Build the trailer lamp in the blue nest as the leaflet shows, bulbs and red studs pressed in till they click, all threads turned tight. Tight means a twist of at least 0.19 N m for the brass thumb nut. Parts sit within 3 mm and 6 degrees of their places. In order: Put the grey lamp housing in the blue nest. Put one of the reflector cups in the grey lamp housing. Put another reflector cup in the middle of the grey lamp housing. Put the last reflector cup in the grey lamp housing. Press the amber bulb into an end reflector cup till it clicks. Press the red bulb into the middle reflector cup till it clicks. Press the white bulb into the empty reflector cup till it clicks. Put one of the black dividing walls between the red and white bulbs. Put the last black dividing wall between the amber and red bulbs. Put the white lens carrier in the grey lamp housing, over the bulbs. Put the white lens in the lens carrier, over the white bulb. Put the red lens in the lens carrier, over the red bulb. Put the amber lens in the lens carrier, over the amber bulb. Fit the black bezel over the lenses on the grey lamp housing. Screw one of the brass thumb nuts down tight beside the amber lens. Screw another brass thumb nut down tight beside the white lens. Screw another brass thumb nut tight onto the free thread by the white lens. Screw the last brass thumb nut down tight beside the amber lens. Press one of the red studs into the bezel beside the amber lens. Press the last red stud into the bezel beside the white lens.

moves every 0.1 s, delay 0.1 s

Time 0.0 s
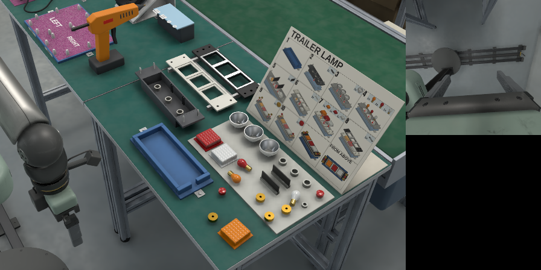C545 R431718404500600500557500418110e373614458

hold
R505501507502498500500
R512502519505495500500
R519503531508491499500
R524504540510489498500
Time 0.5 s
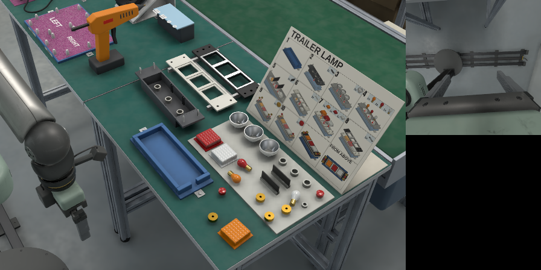C545 R435718410500600505562504422110e375615458

R527505544511488498500
R527506545511488498500
R527507544512488497500
R527508544512488496500
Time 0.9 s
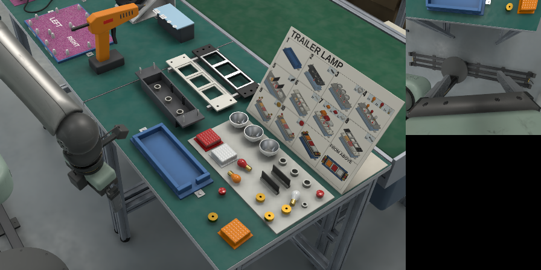C545 R448721432501597524577515438110e382617458

R527509544511488495500
R526510544511489495500
R526512542511489495500
R527514542511489494500
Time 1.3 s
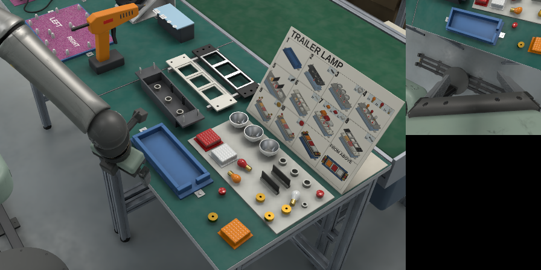C545 R461726451502591540588518456110e391621458

R525516540511491494500
R522519536510492494500
R518522528507493495500
R512523519505495497500
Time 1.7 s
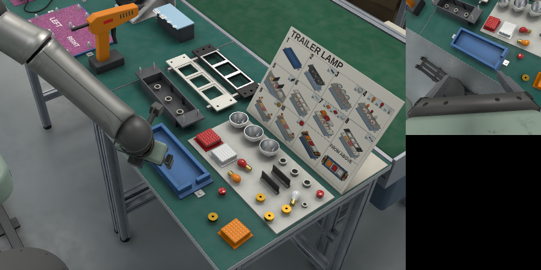C545 R470733466503585552594515469110e399626456

R507518510503498498500
R503511504
R500506501
hold
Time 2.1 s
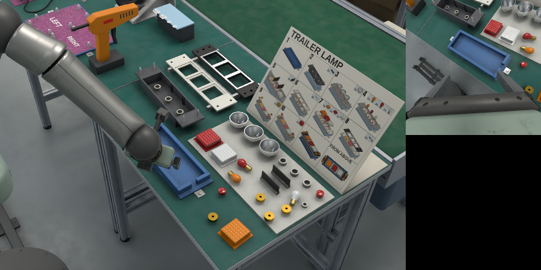C545 R473740470504583555595514473110e405631455

hold
hold
hold
R508501514500496499494
R517503529500492497500
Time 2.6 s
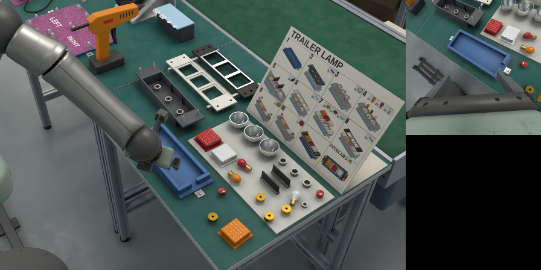C545 R474740472503583556596513475108e406632455

R523506539500490496500
R525507542500489496500
R527509544500488496500
R526510545500488495500
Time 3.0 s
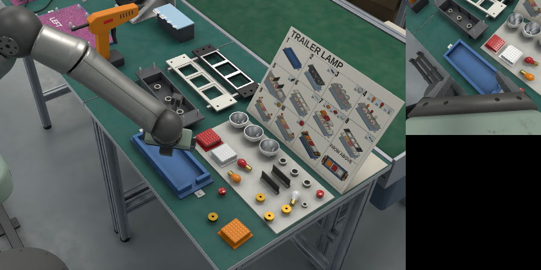C545 R484743488499583556599508489104e412637460

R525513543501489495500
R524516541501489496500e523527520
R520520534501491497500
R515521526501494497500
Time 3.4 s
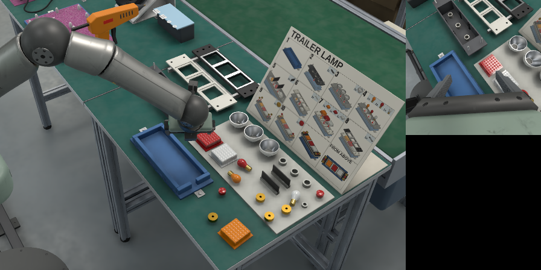C545 R496751508493583556600502509104e425651469

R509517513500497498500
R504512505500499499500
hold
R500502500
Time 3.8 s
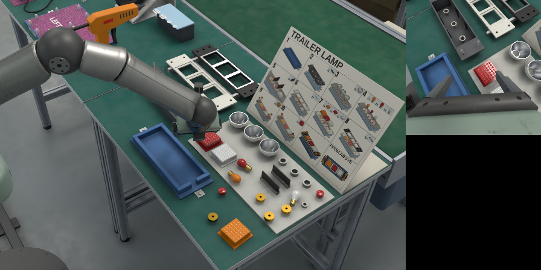C545 R498756512493583556599500512104e428656471

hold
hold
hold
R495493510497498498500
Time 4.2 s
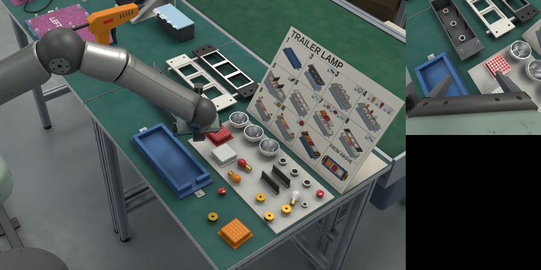C545 R498756512493583556599500512104e428656471

R490487522493495496500
R485487533489493494500
R482490538487492494500
R481491542486491494500
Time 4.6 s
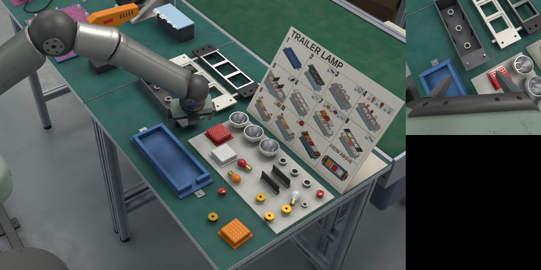C545 R494752523495589545598496520104e424650479

R482493541486490494500
R482494541486490495500
R481495541486490496500
R481497542487490496500
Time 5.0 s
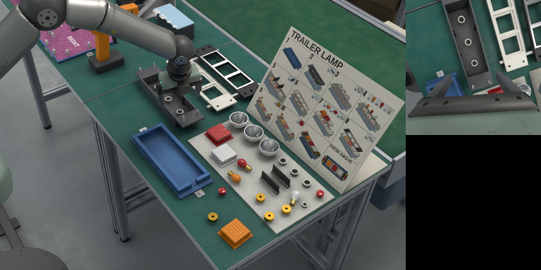C545 R484748544497598521592494538104e414645501

R482499540487491496500e483508541
R485502534488492497500e485511537
R487504528490493498500
R492506517494495499500
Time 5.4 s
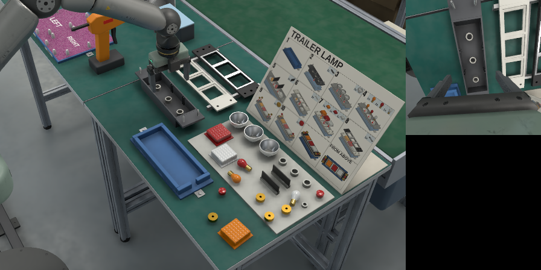C545 R478748558500600505587498549104e409648514

R496507510497497500500
R499505503
hold
hold
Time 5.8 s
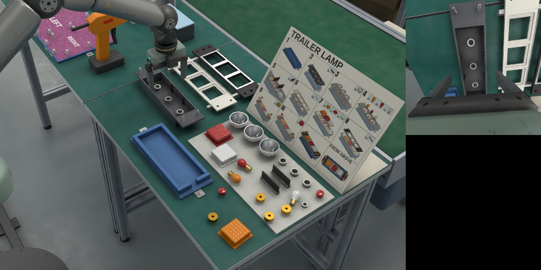C545 R477751562500600500585500553104e408652519

hold
hold
R499514501
R499528501
R500529501
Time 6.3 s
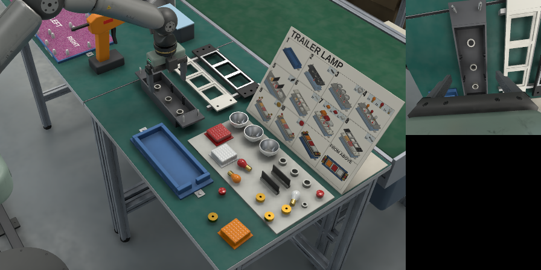C545 R476755562500600500585500553104e408653520

R500522500
R500517500
R500514500
R500507500
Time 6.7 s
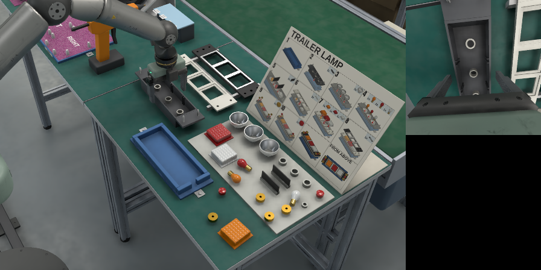C545 R476765562500600500585500553104e411658522

R500502500
hold
R500500500500500500460
R500500500500500500460
R500500500500500500460
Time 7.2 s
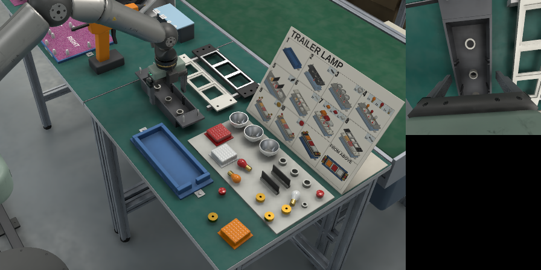C545 R476766562500600500585500553080e411659522

R500500500500500500490
R500500500500500500490
R500500500500500500490
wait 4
R500493500
R499485499
R496474497
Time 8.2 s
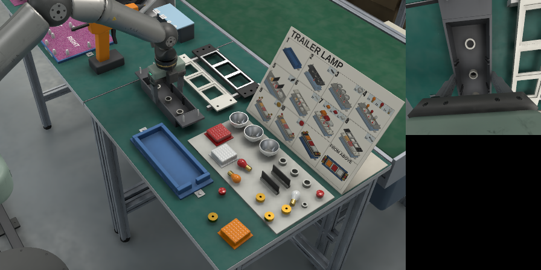C545 R476765562500600500585500553080e411658522

R492466495500499500500
R485465490500498500500
R480470485500498500500
R478478484500498500500e480473489
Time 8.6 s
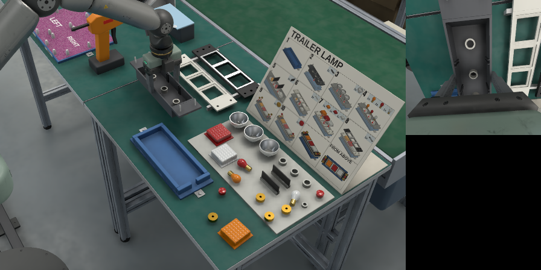C545 R473752560500600500584500554080e406648518

R480487485500498500500e482479492
R486496490e490488494
R492501494499499501500
R496502497
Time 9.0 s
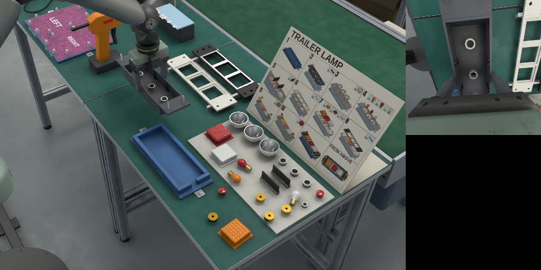C545 R464745554501600501583499556080e399639514

hold
hold
hold
B500497500
R500500500 B500487500
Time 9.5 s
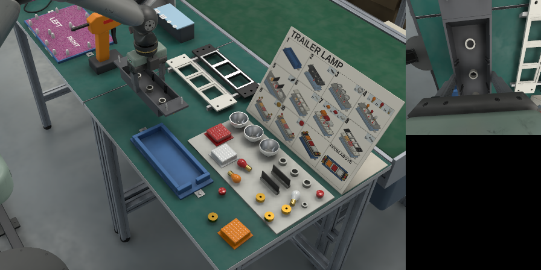C545 R463746553500600500583500556080e399638513

B500472501
R501499499501500500500 B499459501
R501499499 B499450501
B500444501
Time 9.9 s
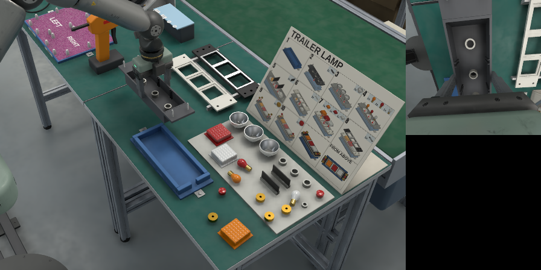C545 R469746544500600500582500557080e405638504

B499442501
B499444501
B500450501
B499459500
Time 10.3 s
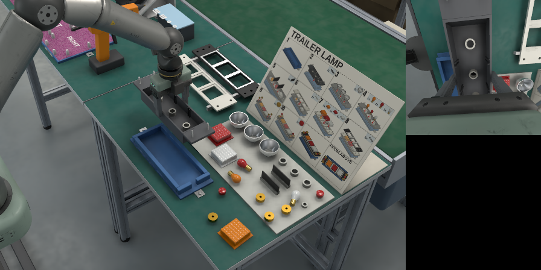C545 R483746523500600501582500557080e419638483

B499471500
B500485500
hold
hold
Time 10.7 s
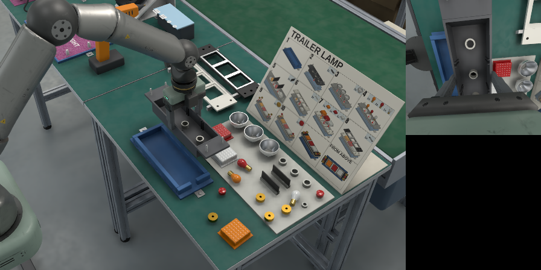C545 R491746512500600501582500557080e427638472

hold
hold
hold
hold
R511501489
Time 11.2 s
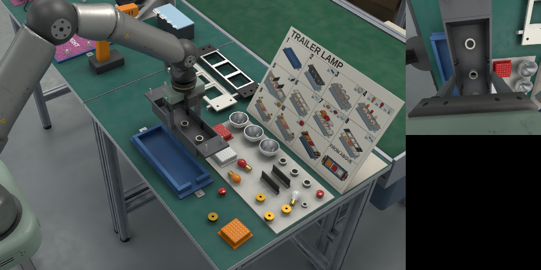C545 R491746513500600500582500557080e426638472

R521504479
R525508476
R521510479499501500500
R514510485
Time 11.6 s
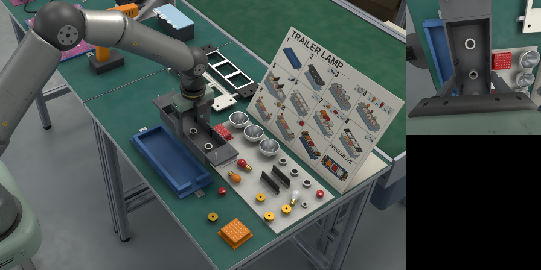C545 R499749504500600500582500557080e433641469

R507509492
R503505498
R501501500
hold
